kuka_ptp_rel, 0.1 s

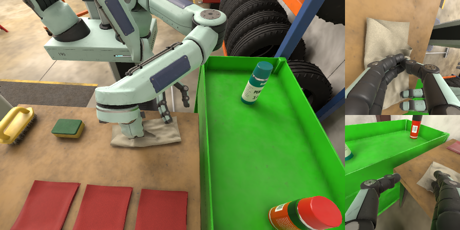R joints -64 74 -3 102 35 -45 84, 434 430 830, 54 65 -53, 77 -64 0, 84, tips 0 -16 177, 15 91 178, -15 91 178. L joints 46 76 74 90 154 -124 -77, 539 259 824, -39 -12 -91, -88 -25 41, 0, tips 0 6 176, 15 -5 179, -15 -4 178. Torso joints 491. Camera 872 433 1345, -60 -6 -80, -8 100 -2

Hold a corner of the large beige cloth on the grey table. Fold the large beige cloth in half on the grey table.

R: PTP_REL {A1 -0.24, A2 0.13, A3 -0.01, A4 -0.32, A5 0.29, A6 0.21, A7 -0.19}
R: GRIP(84.0)
